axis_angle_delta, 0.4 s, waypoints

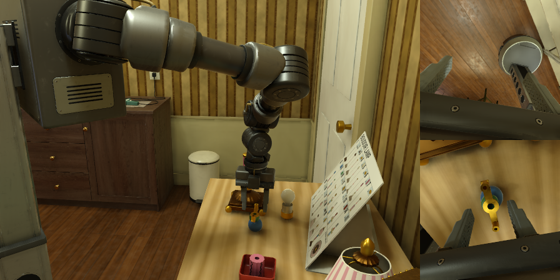R 504 -198 839, 0 0 -100, 64 -77 0, 52. L 332 477 1273, 0 0 -100, 0 -100 0, 110. Base. Camera -174 -912 1364, 56 77 -31, 81 -59 -1

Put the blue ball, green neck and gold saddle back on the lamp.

right position: 0.0 0.0 -3.1
left position: 0.0 0.0 0.0
base: 0.0 0.0 0.0
